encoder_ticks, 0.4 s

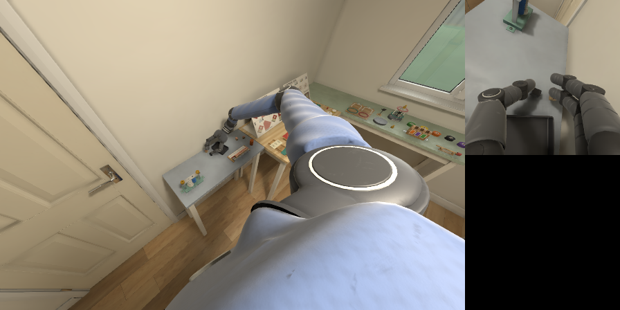R joints 67 54 -105 59 -33 49 90, 817 -492 63, 12 73 -67, 92 16 35, 26, tips 0 -25 176, 15 24 178, -15 23 178. Torso joints 922. Base. Head -43 49. Camera 114 -64 934, 48 -45 -76, -68 -73 0
2812,2664,851,2718,1669,2611,3076,26,0,-25,176,15,24,178,-15,23,178,922,0,0,2048,1556,2603

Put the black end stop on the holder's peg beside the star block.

2790,2653,860,2699,1682,2607,3074,28,0,-26,177,15,24,179,-15,24,179,922,0,0,2048,1557,2603
